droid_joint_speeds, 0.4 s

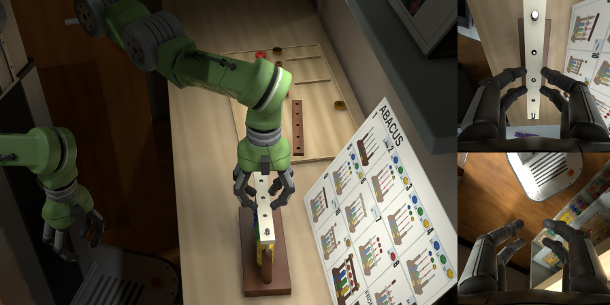R joints -8 -67 33 127 142 114 87, 168 -186 42, 0 0 -100, 46 89 0, 30, tips 18 -23 146, 18 23 147, -18 23 147, -18 -23 147. L joints -32 17 60 29 49 -133 -81, 525 -79 163, 0 0 -100, 95 31 0, 21, tips 18 18 146, 18 -19 146, -18 -18 146, -18 18 146. Torso joints 709. Base. Camera 721 -854 982, -24 71 -66, 96 29 -4

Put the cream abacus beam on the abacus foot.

[0.00, 0.00, 0.00, 0.00, 0.00, 0.00, 0.00, 0.76, 0.000, 0.000, 0.000, 0.000, 0.000, 0.000, 0.000, 0.000, 0.000, 0.000, 0.000, 0.000, 0.00, 0.00, -0.08, 0.04, -0.06, 0.09, -0.06, 0.96, 0.000, 0.000, 0.000, 0.000, 0.000, 0.000, 0.000, 0.000, 0.000, 0.000, 0.000, 0.000, 0.000, 0.000, 0.000, 0.000]
